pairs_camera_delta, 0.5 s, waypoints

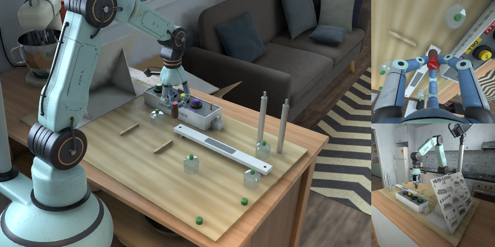R -40 -71 1496, 2 84 55, 65 -43 63, 21, tips 0 -18 146, 16 9 147, -16 9 146. Base. Camera 889, 0 -84 -54

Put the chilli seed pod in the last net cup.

position x=-21 y=-105 z=+152 rotation rx=+0.5 ry=-0.1 rz=+0.0 grip=-15 thumb thumb_x=+0 thumb_y=+8 thumb_z=-4 index index_x=-10 index_y=-7 index_z=-5 middle middle_x=+10 middle_y=-6 middle_z=-5 | base forward=+0 left=+0 turn_left=+0.0
